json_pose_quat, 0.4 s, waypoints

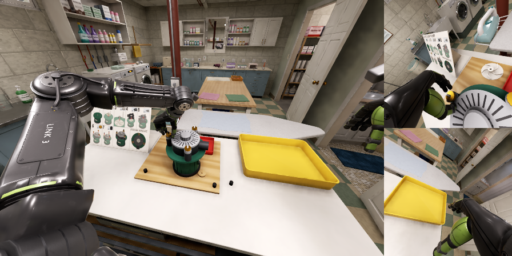R 577 -240 1209, -1 0 -100, 100 -4 -1, 96, tips 15 -12 123, 21 106 124, 4 106 125, -13 107 122, -28 104 102. L 479 363 1078, -1 1 -100, -13 -99 0, 34, tips 15 -22 124, 24 -70 126, 6 -71 125, -10 -40 62, -22 -40 55. Base. Camera 103 41 1424, 74 39 -55, 47 -88 0
{"right": {"position": [0.577, -0.240, 1.209], "rotation": [0.002, -0.720, -0.694, 0.003], "gripper": 0.096, "thumb": [0.015, -0.012, 0.123], "index": [0.021, 0.106, 0.124], "middle": [0.004, 0.106, 0.125], "ring": [-0.013, 0.107, 0.122], "little": [-0.028, 0.104, 0.102]}, "left": {"position": [0.479, 0.363, 1.078], "rotation": [0.003, -0.998, 0.066, 0.005], "gripper": 0.034, "thumb": [0.015, -0.022, 0.124], "index": [0.024, -0.070, 0.126], "middle": [0.006, -0.071, 0.125], "ring": [-0.010, -0.040, 0.062], "little": [-0.022, -0.040, 0.055]}, "base": [0.000, 0.000, 0.000]}

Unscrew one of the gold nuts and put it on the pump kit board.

{"right": {"position": [0.577, -0.239, 1.209]}, "left": {"position": [0.479, 0.361, 1.076], "rotation": [-0.003, -0.873, 0.488, 0.004], "gripper": 0.033, "thumb": [0.015, -0.023, 0.124], "index": [0.024, -0.071, 0.126], "middle": [0.006, -0.070, 0.125], "ring": [-0.010, -0.040, 0.065], "little": [-0.021, -0.039, 0.059]}}
